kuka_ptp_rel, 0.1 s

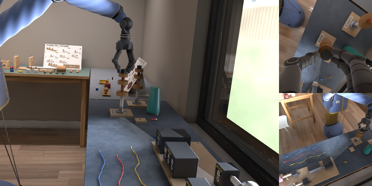R joints 133 10 -129 78 -71 47 125, 870 -59 280, 0 0 -100, 90 43 0, 37, tips 0 -30 177, 15 29 178, -15 29 179. Torso joints 507. Base. Camera 684 -1747 529, 17 96 -22, 99 -15 7

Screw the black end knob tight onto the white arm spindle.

PTP_REL {A1 0.72, A2 -0.57, A3 -1.79, A4 0.19, A5 2.35, A6 1.34, A7 -10.22}
GRIP(36.8)
